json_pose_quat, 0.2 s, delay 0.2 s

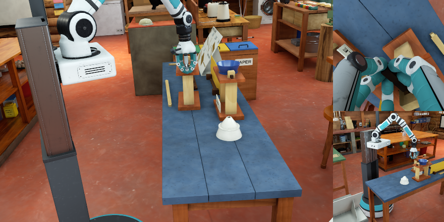R 582 163 232, 2 -5 -100, 45 89 -4, 20, tips 0 -16 146, 12 -4 146, 13 16 146, -12 13 146, -12 -3 146. Base. Camera -81 -1276 713, 32 86 -40, 92 -38 -7
{"arm": {"position": [0.582, 0.163, 0.232], "rotation": [0.014, 0.230, 0.973, -0.024], "gripper": 0.020, "thumb": [0.000, -0.016, 0.146], "index": [0.012, -0.004, 0.146], "middle": [0.013, 0.016, 0.146], "ring": [-0.012, 0.013, 0.146], "little": [-0.012, -0.003, 0.146]}, "base": [0.000, 0.000, 0.000]}

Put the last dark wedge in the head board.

{"arm": {"position": [0.584, 0.167, 0.231], "gripper": 0.005, "thumb": [0.000, -0.014, 0.145], "index": [0.006, -0.005, 0.144], "middle": [0.008, 0.016, 0.145], "ring": [-0.007, 0.012, 0.144], "little": [-0.006, -0.005, 0.144]}}
